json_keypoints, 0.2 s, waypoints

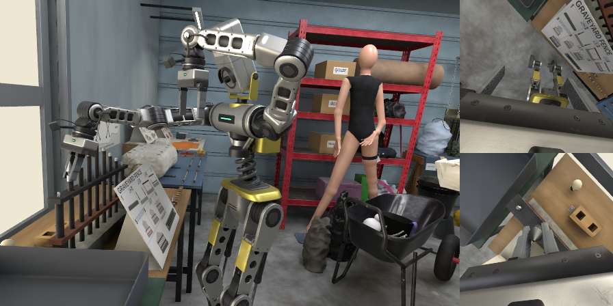R 660 -10 287, 30 12 -95, 41 -91 1, 20. L 358 188 505, 0 0 -100, 0 -100 0, 110. Base. Camera 733 967 541, -55 -82 -17, -83 55 7
{"right": {"points": [623.6, -24.6, 400.3, 651.7, 8.7, 286.6, 668.1, -28.0, 287.1]}, "left": {"points": [357.8, 188.1, 624.7, 357.8, 123.0, 504.7, 357.6, 253.0, 504.7]}, "base": [0.0, 0.0, 0.000]}

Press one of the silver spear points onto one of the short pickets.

{"right": {"points": [623.5, -23.9, 400.3, 655.6, -0.2, 286.7, 663.7, -18.4, 287.0]}, "left": {"points": [357.5, 187.9, 625.1, 357.5, 122.9, 505.1, 357.4, 252.9, 505.0]}, "base": [-0.1, 0.0, 0.000]}
